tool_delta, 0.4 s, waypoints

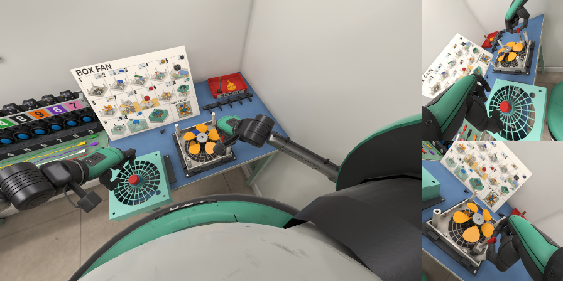R 46 514 310, -3 100 5, -50 -5 86, 2, tips 17 33 107, 18 57 109, 6 45 63, -10 43 56, -22 42 51. L -255 472 165, 1 100 0, -39 1 -92, 29, tips 16 -16 107, 16 -78 108, 6 -43 74, -10 -40 66, -21 -39 60. Base. Head -15 59. Camera 1434, 0 86 51, 100 0 0

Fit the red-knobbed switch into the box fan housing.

R498499504500500504498t501507496i503488492m500500500r500500500l500500500 L500500500500500500501t500500500i500500501m500500500r500500500l500500500 B500500500
